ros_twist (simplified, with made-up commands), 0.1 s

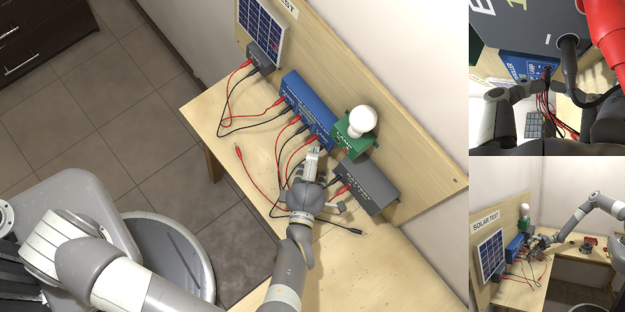R 659 -30 130, 70 71 -9, 2 -15 -99, 7, tips 0 -15 158, 30 123 158, 0 15 160, -30 115 165. Base. Camera 272 -275 1388, 15 26 -95, 85 -52 0

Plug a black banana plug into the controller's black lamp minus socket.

twist: {linear: {x: 0.000, y: 0.000, z: 0.000}, angular: {x: 0.00, y: 0.00, z: 0.00}}
gripper: {position: 0.003}
thumb: {thumb_x: 0.000, thumb_y: 0.000, thumb_z: 0.000}
index: {index_x: 0.000, index_y: -0.038, index_z: 0.032}
middle: {middle_x: 0.000, middle_y: -0.013, middle_z: -0.009}
ring: {ring_x: 0.000, ring_y: -0.024, ring_z: 0.023}
cmd_vel: {linear: {x: 0.000, y: 0.000}, angular: {z: 0.00}}
